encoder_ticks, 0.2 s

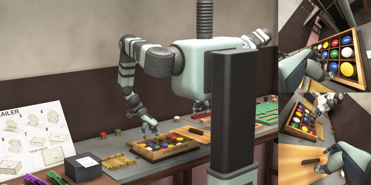R joints 138 72 -2 127 9 3 -109, 346 -273 907, -1 0 -100, 63 78 0, 29, tips 12 11 105, 12 68 105, 5 37 62, -8 34 55. L joints 104 -12 3 93 -31 -26 -112, 362 45 844, 4 5 -100, 70 71 6, 23, tips 13 -14 104, 13 -64 105, 5 -36 57, -8 -35 50. Torso joints 824. Base. Camera -992 1036 1451, 80 -55 -22, -57 -82 -3
3613,2871,2027,3491,2147,2085,812,29,12,11,105,12,68,105,5,37,62,-8,34,55,3235,1916,2080,3110,1690,1748,773,23,13,-14,104,13,-64,105,5,-36,57,-8,-35,50,824,0,0,2048

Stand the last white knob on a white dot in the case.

3480,2801,2154,3394,2114,2054,889,29,12,10,105,12,68,105,5,37,62,-8,33,55,3344,1990,2096,3253,1704,1811,819,24,13,-14,105,13,-64,105,5,-36,60,-8,-34,53,823,0,0,2048
